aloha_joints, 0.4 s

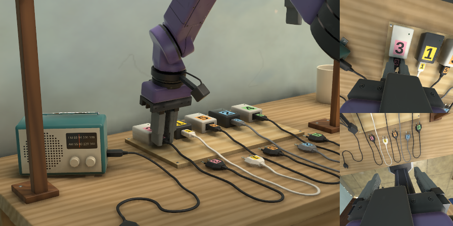R joints 133 20 78 107 99 101 -131, 361 9 291, 0 0 -100, 0 -100 0, 94. L joints 123 -13 -1 79 21 -38 14, 616 166 31, 19 0 -98, 2 -100 1, 17. Torso joints 695. Camera -327 769 393, 80 -53 -27, -55 -83 -1
[2.144, -0.229, -0.020, 1.379, 0.364, -0.667, 0.240, 0.18, 2.322, 0.345, 1.365, 1.864, 1.724, 1.756, -2.280, 1.00, 0.695]

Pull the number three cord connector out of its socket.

[2.199, -0.254, 0.013, 1.483, 0.368, -0.643, 0.242, 0.00, 2.319, 0.344, 1.362, 1.858, 1.723, 1.756, -2.286, 1.00, 0.695]
